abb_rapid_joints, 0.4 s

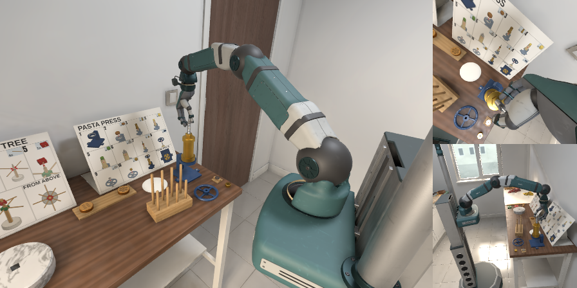R joints 27 54 52 74 -7, 608 -273 1146, -57 21 -80, 75 -28 -60, 33, tips 15 23 125, 24 71 125, 7 71 126. Torso joints 792. Base. Camera 78 519 1528, 39 -80 -45, -88 -47 8
MoveAbsJ [27.5,54.2,52.0,74.0,-7.0], vmax, fine, tool0;
g_MoveTo 33.2;
Set_thumb [15.1,22.9,124.5];
Set_index [24.1,70.9,125.1];
Set_middle [6.9,71.2,125.7];
Set_torso [791.6];
Set_base [0.0,0.0,0.0];

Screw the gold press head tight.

MoveAbsJ [24.6,52.7,54.7,72.7,-55.1], vmax, fine, tool0;
g_MoveTo 33.5;
Set_thumb [14.9,22.6,124.7];
Set_index [23.4,70.4,125.9];
Set_middle [6.9,71.3,125.6];
